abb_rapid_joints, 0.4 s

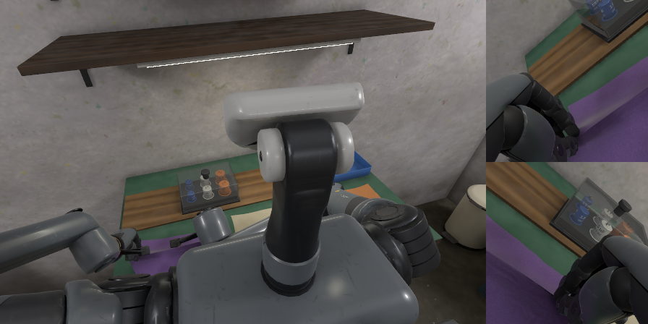R joints 56 20 -80 126 19 -110 102, 382 101 65, 3 1 -100, 100 0 3, 0, tips 18 46 121, 24 54 124, 6 54 123, -14 43 56. L joints 37 126 -59 142 -122 28 -116, 380 306 67, 3 0 -100, -100 0 -3, 0, tips 17 -43 121, 24 -57 124, 6 -54 122, -14 -43 57. Torso joints 586. Base. Camera -110 88 715, 78 -18 -61, -25 -97 -4
T_ROB_R: MoveAbsJ [55.6,20.3,-80.1,126.0,19.3,-110.1,102.1], vmax, fine, tool0;
T_ROB_R: g_MoveTo 0.0;
T_ROB_R: Set_thumb [17.6,46.4,120.9];
T_ROB_R: Set_index [24.2,54.5,124.1];
T_ROB_R: Set_middle [5.6,54.3,123.4];
T_ROB_R: Set_ring [-13.5,42.5,56.4];
T_ROB_L: MoveAbsJ [37.1,126.0,-58.5,141.7,-122.4,28.2,-116.1], vmax, fine, tool0;
T_ROB_L: g_MoveTo 0.0;
T_ROB_L: Set_thumb [16.9,-43.1,121.0];
T_ROB_L: Set_index [24.4,-56.6,124.4];
T_ROB_L: Set_middle [5.6,-53.9,122.4];
T_ROB_L: Set_ring [-13.5,-42.5,56.5];
Set_torso [586.0];
Set_base [0.0,0.0,0.0];

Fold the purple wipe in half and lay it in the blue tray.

T_ROB_R: MoveAbsJ [58.3,19.8,-74.4,127.2,23.8,-113.5,99.6], vmax, fine, tool0;
T_ROB_R: Set_thumb [19.6,63.5,112.8];
T_ROB_R: Set_index [23.2,42.5,119.1];
T_ROB_R: Set_middle [5.6,44.6,118.3];
T_ROB_R: Set_ring [-13.4,42.6,56.3];
T_ROB_L: MoveAbsJ [37.5,131.7,-54.3,140.3,-105.2,26.2,-129.1], vmax, fine, tool0;
T_ROB_L: Set_thumb [20.0,-61.0,112.9];
T_ROB_L: Set_index [23.4,-43.5,119.2];
T_ROB_L: Set_middle [5.6,-46.2,118.4];
T_ROB_L: Set_ring [-13.4,-42.6,56.4];
